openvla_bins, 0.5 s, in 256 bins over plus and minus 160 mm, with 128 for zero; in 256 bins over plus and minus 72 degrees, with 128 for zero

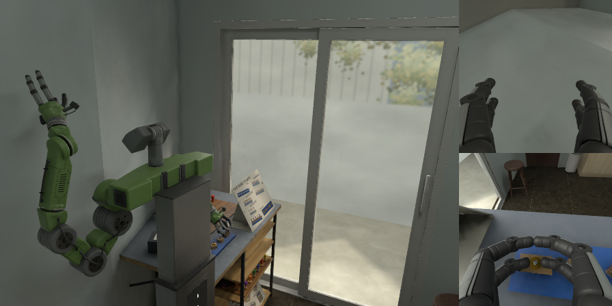R 0 466 2140, 67 74 -3, -33 27 -91, 0, tips 18 -9 130, 18 4 130, -18 15 130, -18 -17 130. L -643 -229 1269, -39 -83 39, 16 36 92, 126, tips 18 74 147, 18 -74 147, -18 -74 147, -18 74 147. Base. Camera 1099, 2 -96 -28

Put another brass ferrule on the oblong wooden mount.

128 128 128 128 128 128 61 128 116 130 128 143 129 128 137 130 128 121 129 128 128 128 128 128 128 255 128 128 128 128 128 128 128 128 128 128 128 128 128 128 128
